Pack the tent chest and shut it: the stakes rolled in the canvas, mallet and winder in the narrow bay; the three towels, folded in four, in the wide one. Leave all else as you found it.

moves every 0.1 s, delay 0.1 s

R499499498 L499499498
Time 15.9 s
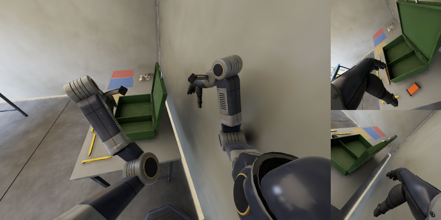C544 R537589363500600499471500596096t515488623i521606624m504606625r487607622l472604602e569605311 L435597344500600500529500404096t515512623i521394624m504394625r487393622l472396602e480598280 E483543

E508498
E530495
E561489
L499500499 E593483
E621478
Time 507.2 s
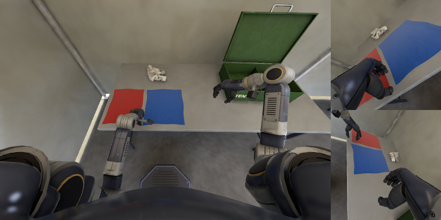C557 R574617342500600500426500567045t515517625i521577626m504577626r488578621l472580610e597612266 L460663332498600503495503400043t515482624i521424625m504424625r487423621l472421610e446632230 E500557

L507504496
hold
L500500499
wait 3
L499500499
L498500499
hold
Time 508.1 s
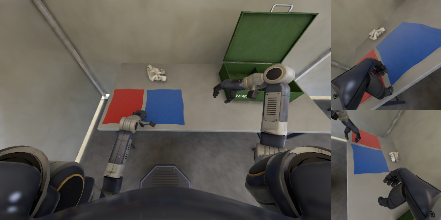C557 R574617342500600500426500567045t515517625i521577626m504577626r488578621l472580610e597612266 L463665331500600504493504400043t515482624i521424625m504424625r487423621l472421610e445632228 E500557

hold
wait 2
R496501501500501500500
R489504505500504501500e491506503
R482508510501507502500e483511505
R475512514501509503500e477514505
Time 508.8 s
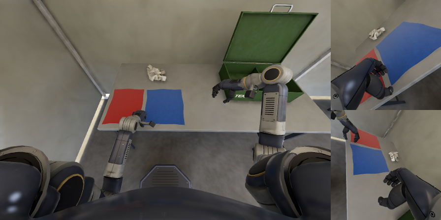C557 R572618343499600500428499569045t515517625i521577626m504577626r488578621l472580610e595613267 L463665331500600504493504400043t515482624i521424625m504424625r487423621l472421610e445632228 E500557

R469516515500511504500e471517505
R464520514500513505500e465520502
R460524512500515505500e461521497
R458527508499517505500e458520491
R458531503498518504500e458519485
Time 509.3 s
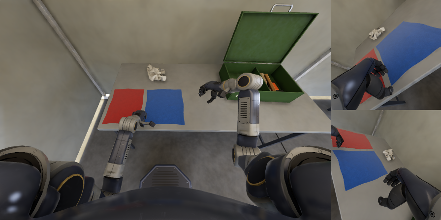C557 R552629351490600500448495585045t515517625i521577626m504577626r488578621l472580610e574625267 L463665331500600504493504400043t515482624i521424625m504424625r487423621l472421610e445631228 E500557

R460534497498518502500e459517478
R464536490498518501500e463515471
R469536484498516500500e469512466
R475535479499514498500e475509464
R482533476500513496500e482506463
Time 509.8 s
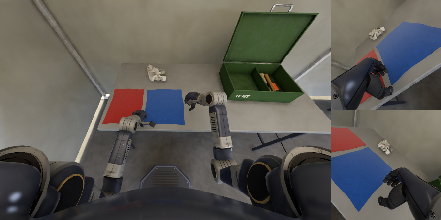C557 R533649347488599499478498597045t515517625i521577626m504577626r488578621l472580610e556632251 L463665331500600504493504400043t515482624i521424625m504424625r487423621l472421610e446632228 E500557

R488529476501511495500e488503464
R493524476501508495500
R496520478501506495500
R499515482501504495500
R500510487501502496500
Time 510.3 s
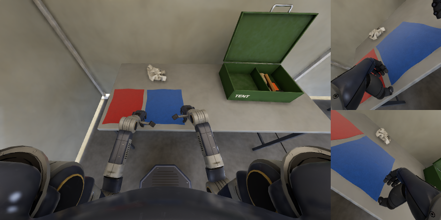C557 R528663335497600502494498600045t515517625i521577626m504577626r488578621l472580610e553632235 L463665331500600504493504400043t515482624i521424625m504424625r487423621l472421610e446632229 E500557

R500506492501501498500
R500502496
hold
hold
hold
hold
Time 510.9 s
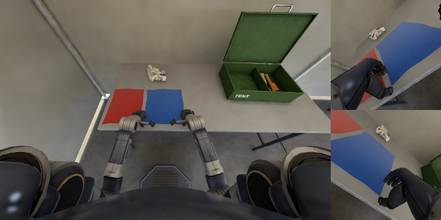C557 R528665333500600503496497600045t515517625i521577626m504577626r488578621l472580610e553632232 L463665331500600504493504400043t515482624i521424625m504424625r487423621l472421610e446632229 E500557

hold
R501500499
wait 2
R501503499t500499500i500501500m500501500r500501500l500501500 L500504499t500502500i500499500m500499500r500499500l500499500
R500508499t500496500i500503500m500503500r500503500l500503500 L500508499499500500500t500504500i500496500m500496500r500496500l500497500
R500511499499501500500t500495500i500505500m500505500r500505500l500505500 L500511499t501506500i500494500m500494500r500494500l500495500
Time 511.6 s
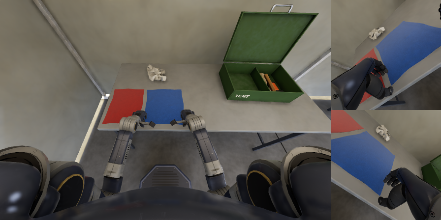C557 R529666333500600503496497600046t515516625i521577626m504578626r487578621l472580610e552632232 L463666331500600503493503400044t514483624i521424625m504423625r487423621l472421610e446632228 E500557

R500513498t500497500i500503500m500503500r500503500l501503500 L501512500499500500500t501503500i500496500m500497500r500497500l500497500
R500513499499500499500t500495500i500505500m500505500r500505500l501504500 L501513500498500500500t500506500i500495500m500495500r500495500l501496500
R500513499498500499500r500503500 L501512500t500504500m500497500r500497500l500497500
R500511499498500500500t500496500i500504500m500504500r500504500l500503500 L500512500498500500500t500505500i500496500m500496500r500495500l500495500
R500510499498500500500t500497500i500503500m500503500l500503500 L500511499498500500500i500497500m500497500
